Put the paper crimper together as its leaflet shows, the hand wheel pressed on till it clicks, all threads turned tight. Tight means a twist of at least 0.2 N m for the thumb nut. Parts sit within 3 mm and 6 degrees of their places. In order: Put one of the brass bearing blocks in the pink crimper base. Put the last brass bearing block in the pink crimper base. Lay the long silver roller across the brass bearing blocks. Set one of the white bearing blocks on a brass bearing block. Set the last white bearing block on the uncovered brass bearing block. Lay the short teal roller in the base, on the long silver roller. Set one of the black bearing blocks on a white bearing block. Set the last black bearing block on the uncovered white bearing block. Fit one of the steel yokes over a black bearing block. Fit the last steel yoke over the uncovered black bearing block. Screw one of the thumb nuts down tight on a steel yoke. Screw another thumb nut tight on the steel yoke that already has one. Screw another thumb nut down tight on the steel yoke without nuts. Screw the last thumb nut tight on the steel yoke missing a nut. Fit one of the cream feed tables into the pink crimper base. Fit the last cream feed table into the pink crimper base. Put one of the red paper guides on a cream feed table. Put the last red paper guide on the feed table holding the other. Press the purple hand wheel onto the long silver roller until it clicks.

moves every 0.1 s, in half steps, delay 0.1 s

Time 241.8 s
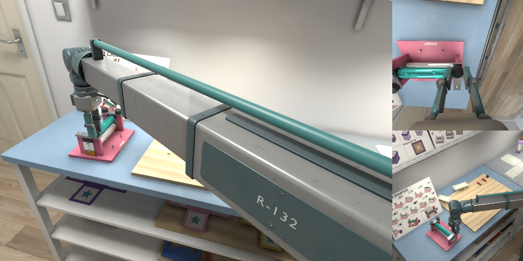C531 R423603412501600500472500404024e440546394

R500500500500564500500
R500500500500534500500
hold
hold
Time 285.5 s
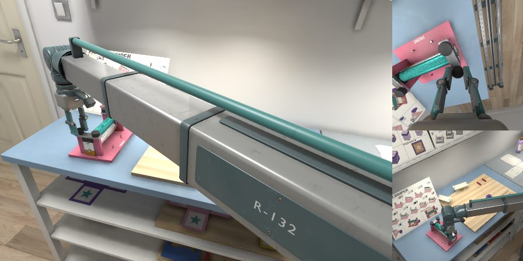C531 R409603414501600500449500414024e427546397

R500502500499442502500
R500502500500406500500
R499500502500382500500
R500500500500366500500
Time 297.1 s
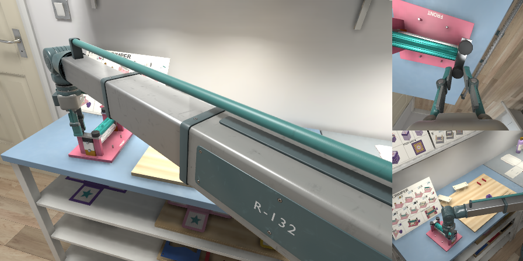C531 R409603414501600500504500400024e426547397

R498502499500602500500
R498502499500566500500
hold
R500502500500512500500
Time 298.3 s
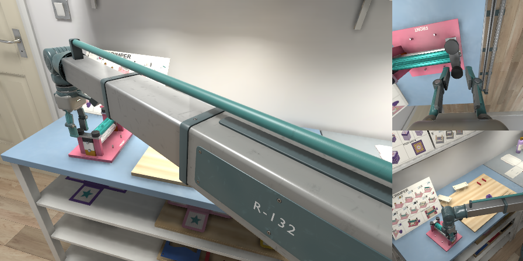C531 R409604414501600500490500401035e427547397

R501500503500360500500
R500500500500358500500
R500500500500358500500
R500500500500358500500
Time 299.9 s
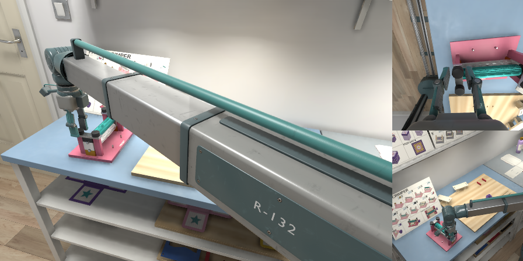C531 R409604414499600500501500600035e428547397

R500500500500358500500
R500500500500358500500
R500500500500358500500
R500500500500358500500
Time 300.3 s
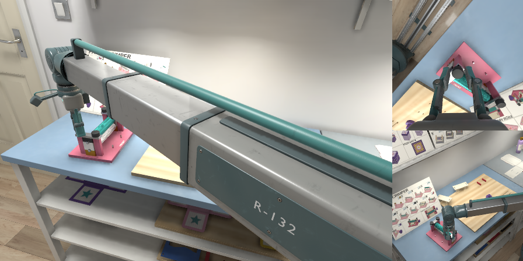C531 R409604414499600499428500569035e427547397

R500500500500362500500
R500500500500376500500
R500500500500402500479
R500500500500460500500
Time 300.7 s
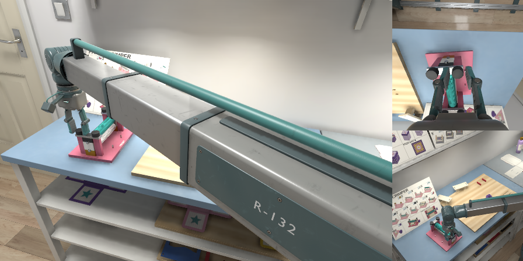C531 R409604414500600499400500504035e427547397

R500500500500522500500
R500500500500578500500
R500500500500612500500
R500500500500628500500
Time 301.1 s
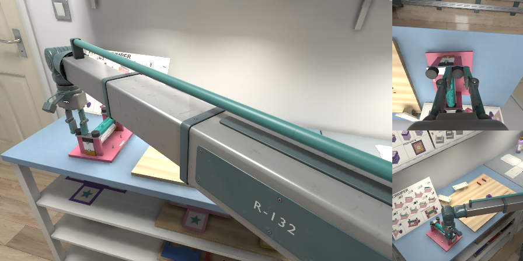C531 R409604414500600499405500531025e427547397

R500500500500636500500
R500500500500638500500
R500500500500638500500
R500500500500638500500
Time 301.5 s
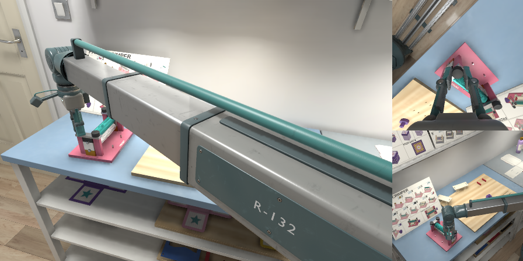C531 R409604414499600499454500589024e427547397

R500500500500638500500
R500500500500638500500
R500500500500638500500
R500500500500638500500
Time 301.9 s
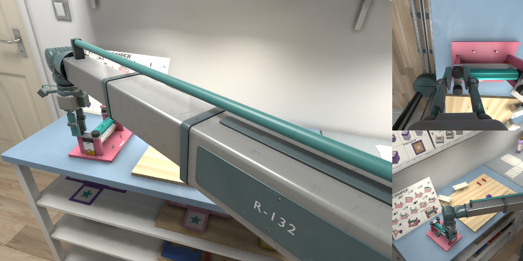C531 R409604414499600500531500595024e428547397

R501500498500638500500
R501500498500638500500
R501500498498638499500
R501500498498638499500
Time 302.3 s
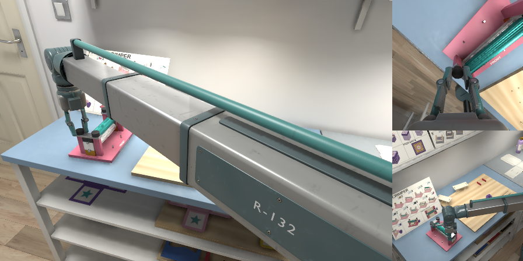C531 R409604415499600501589500545024e427547396

R501500498498640499500
R501500498500640500500
R501502498500638500500
R501502498500638500500
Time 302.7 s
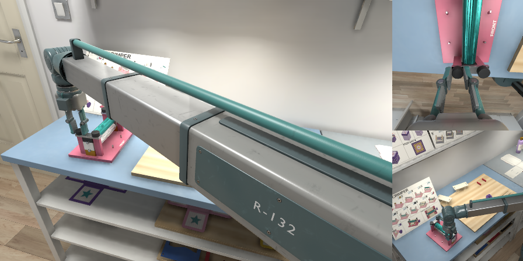C531 R409604415500600501595500467024e427547396

R501502498500638500500
R500502500500638500500
R498502499500636500500
R498502499500620500500
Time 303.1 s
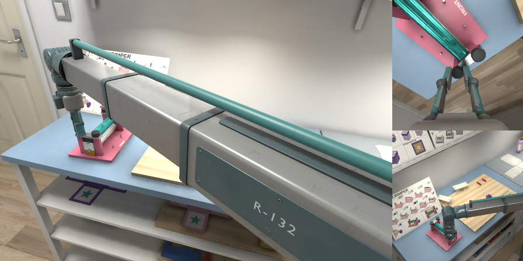C531 R409604414501600500544500410024e427547397

R498502499500600500500
R500500500500564500500
R500500500500534500500
hold
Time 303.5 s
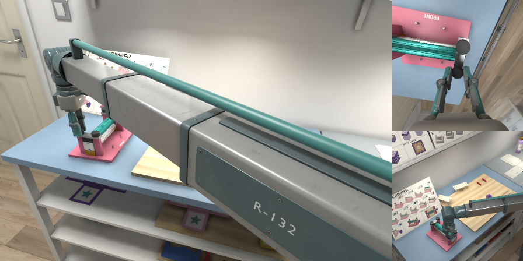C531 R409604414501600500501500400024e427547397

hold
hold
hold
R498500499500514500500
R498500499500524500500
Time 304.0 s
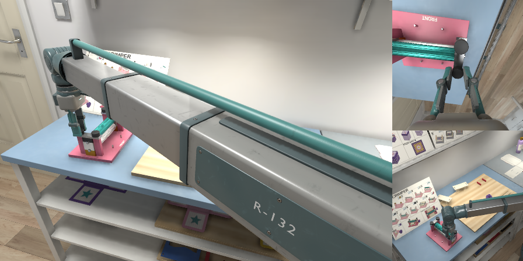C531 R409604414501600500499500400024e427547397

R498500499500524500500
hold
hold
hold
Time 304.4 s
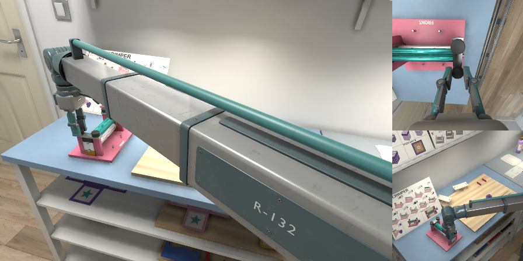C531 R409604414501600500489500401024e426547397

hold
R500500500500502500513
hold
hold
hold
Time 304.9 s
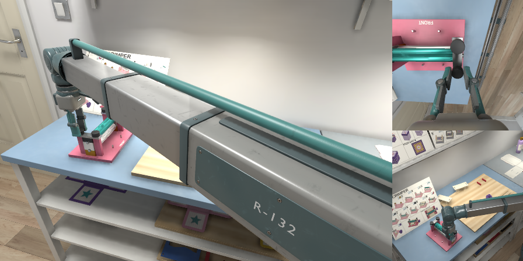C531 R409604414501600500488500401035e426547397

hold
hold
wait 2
R503470502500498500500
R509438508499494502532
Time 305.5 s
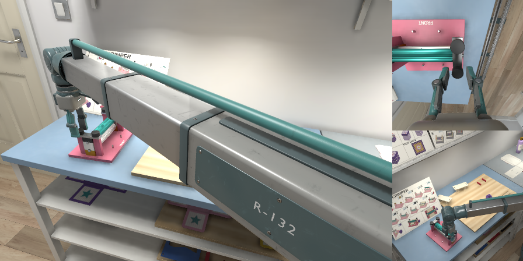C531 R409603414501600500488500401038e427546397

R527414525501484506500
R548414544502472508500
R565440557503462509500
R574468566502456511500
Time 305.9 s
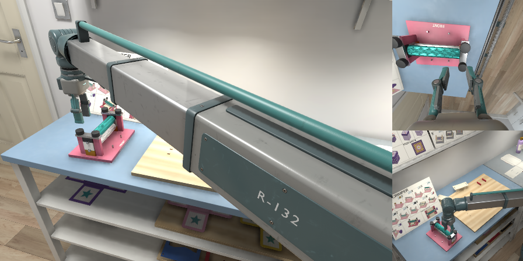C531 R416590420497600501501501400038e434534402

R578494571502454511500
R580506572502452511500
R580512572502452511500
R580512572502452511500
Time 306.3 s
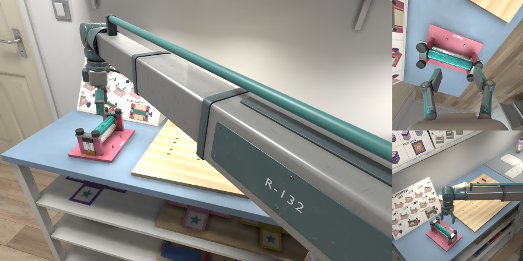C531 R429589432491600500528503404070e449534412

R581512573502452511500
R581512573504452512500
R581512573504452512500
R580512572504454512500
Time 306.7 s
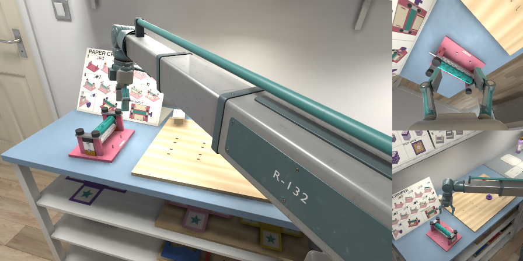C531 R442592444484599498553507416070e465537423

R580512572502454511500
R580512572502452511500
R580512572502452511500
R581512570504452512500
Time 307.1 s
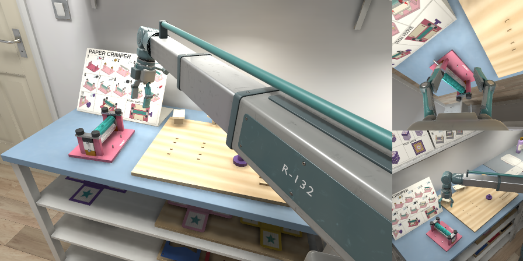C531 R456593456478597495573513433070e479539436

R581514570504452512500
R582514571505452511500
R581512573503452509500
R581512573502452511500
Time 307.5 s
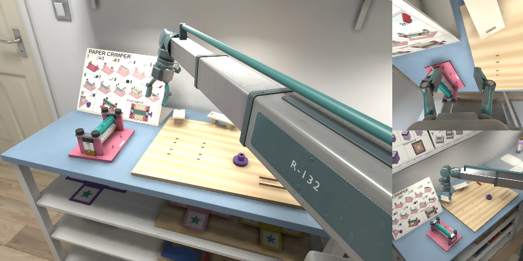C531 R469596467474596490588519456070e493542449

R581514570502452511500
R581522570504454512500
R579534569502454511500
R574550566502456511500
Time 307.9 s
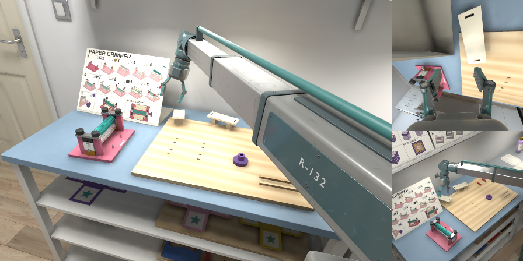C531 R481598477471595485594525478070e503544460

R559564553502466508500
R538566533501478506500
R519548515
hold
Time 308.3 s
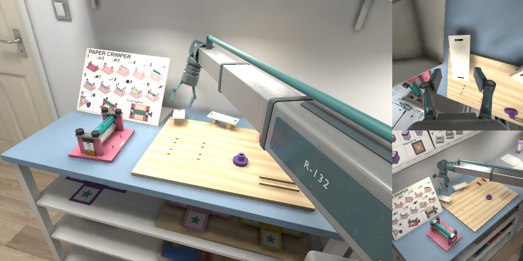C531 R491609486470593480595530497070e513555473

hold
hold
hold
R492520497501500498500
R486540493501500496500
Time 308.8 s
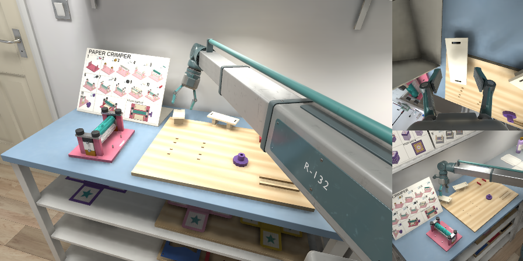C531 R491610486470593480595530497070e513556473

R481554490
R481554490
R487540491
R492524494
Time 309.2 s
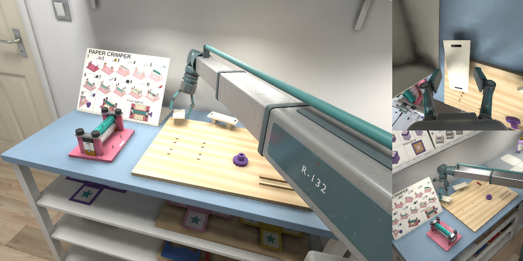C531 R488618484472594480596528497070e510564471

hold
R498504499
hold
R500500500500500500460
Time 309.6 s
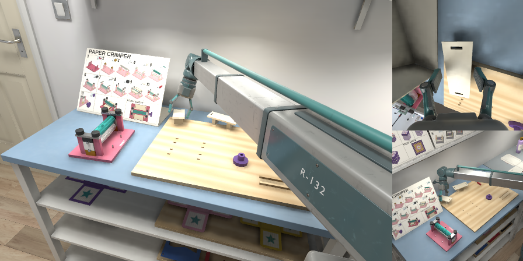C531 R487620484472594480596528497070e509565471

R500500500500500500460
R500500500500500500460
R500500500500500500460
R500500500500500500460
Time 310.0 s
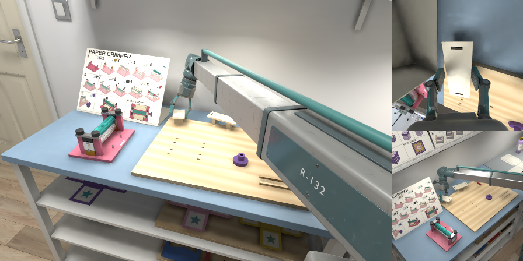C531 R487620484472594480596528497051e509565471

R500500500500500500490
R500500500500500500490
R500500500500500500490
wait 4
R501468498
R499434497
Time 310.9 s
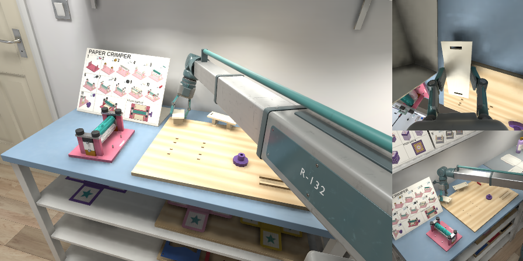C531 R487620484472594480596528497050e509564471

R493394493502500501500
R484374485502502501500
R469370470503504502500
R458376455505504503500
